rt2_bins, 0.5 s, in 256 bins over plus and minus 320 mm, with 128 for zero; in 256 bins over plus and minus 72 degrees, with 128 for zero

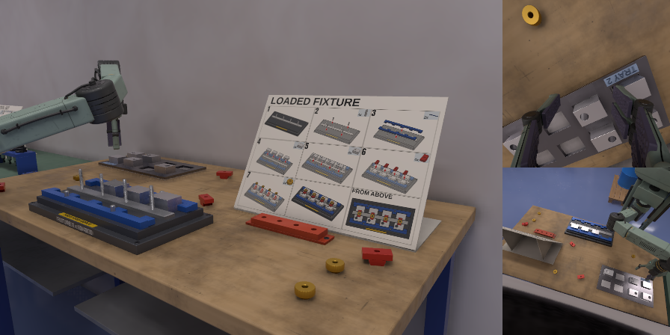R 644 290 956, -1 -1 -100, 9 100 -1, 74. Base. Camera 448 -1133 1164, 44 87 -22, 89 -46 -2

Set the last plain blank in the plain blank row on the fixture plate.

0 133 158 117 128 128 173 98 128 128 128
